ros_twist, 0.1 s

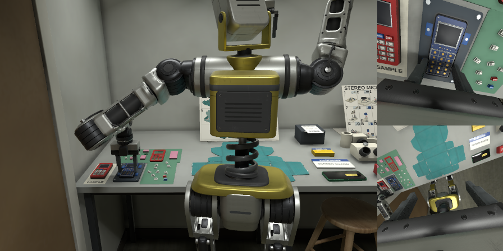R 338 -47 554, 0 0 -100, 0 -100 0, 110. L 213 469 31, 0 0 -100, 13 -99 0, 55. Base. Camera -869 4 589, 94 17 -31, 17 -98 -3

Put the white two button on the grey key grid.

right_twist: {linear: {x: 0.000, y: 0.000, z: 0.000}, angular: {x: 0.00, y: 0.00, z: 0.00}}
right_gripper: {position: 0.110}
left_twist: {linear: {x: -0.001, y: 0.000, z: 0.035}, angular: {x: 0.00, y: 0.00, z: 0.00}}
left_gripper: {position: 0.055}
cmd_vel: {linear: {x: 0.000, y: 0.000}, angular: {z: 0.00}}
